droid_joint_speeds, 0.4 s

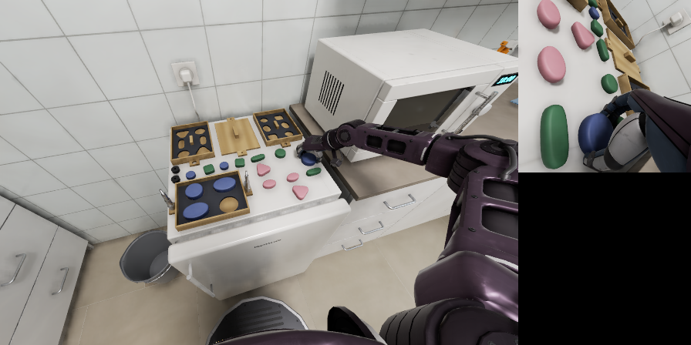R joints 87 59 -107 84 98 -31 -35, 574 -278 18, 19 -16 -97, 64 77 0, 49, tips 13 9 105, 20 70 105, 5 70 105, -8 34 53, -18 33 48. Torso joints 644. Base. Camera 127 -16 511, 63 -11 -77, -17 -99 0

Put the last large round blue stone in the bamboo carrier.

[0.02, 0.01, -0.01, 0.02, -0.02, -0.01, 0.03, 0.58, 0.000, 0.000, 0.000, 0.000, 0.000, 0.000, 0.000, 0.000, 0.000, 0.000, 0.000, -0.009, -0.001, 0.003, -0.009, 0.000, 0.000, 0.000, 0.000]
